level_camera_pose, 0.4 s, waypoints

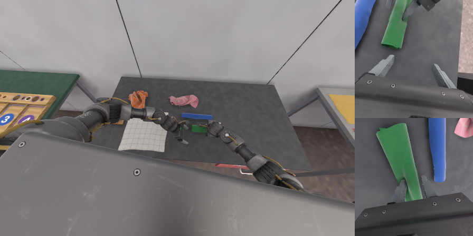R 224 796 376, 4 88 47, 8 -47 88, 39. L 63 780 310, 57 82 -4, -6 0 -100, 100. Base. Head 12 60. Camera 1623, 0 87 50, 100 0 0
R556699344504588547508453588039 L516695328557582496494500400100 B500500500 E500500

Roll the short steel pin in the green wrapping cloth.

R556699344505588547508453588033
